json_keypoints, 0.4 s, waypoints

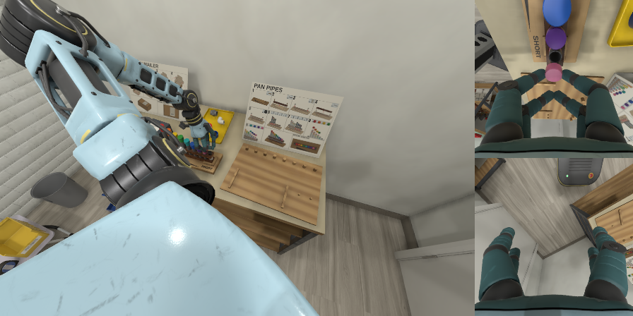R 365 -262 406, 0 0 -100, 0 100 0, 112, tips 19 -66 131, 19 66 131, -19 66 131, -19 -66 131. L 282 499 138, 14 -22 -96, 84 55 0, 19, tips 18 17 131, 19 -18 131, -19 -6 127, -19 7 127. Base. Head 52 53. Camera 97 60 658, 37 48 -80, 79 -61 0
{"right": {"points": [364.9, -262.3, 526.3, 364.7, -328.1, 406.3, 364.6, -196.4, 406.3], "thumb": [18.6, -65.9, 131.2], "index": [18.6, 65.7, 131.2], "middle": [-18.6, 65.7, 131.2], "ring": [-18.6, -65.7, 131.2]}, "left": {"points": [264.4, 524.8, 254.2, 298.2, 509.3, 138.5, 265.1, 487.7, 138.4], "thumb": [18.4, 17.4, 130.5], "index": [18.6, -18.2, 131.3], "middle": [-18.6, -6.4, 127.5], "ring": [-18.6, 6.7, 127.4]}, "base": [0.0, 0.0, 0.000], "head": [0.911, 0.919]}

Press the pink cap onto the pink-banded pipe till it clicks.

{"right": {"points": [365.0, -262.1, 526.3, 364.7, -327.8, 406.3, 364.6, -196.1, 406.4]}, "left": {"points": [258.1, 538.9, 247.1, 285.1, 519.0, 131.3, 265.6, 506.2, 131.3], "thumb": [18.4, -8.6, 117.5], "index": [18.6, 21.7, 106.3], "middle": [-18.6, 19.6, 109.5], "ring": [-18.6, -19.3, 109.4]}, "head": [0.910, 0.920]}
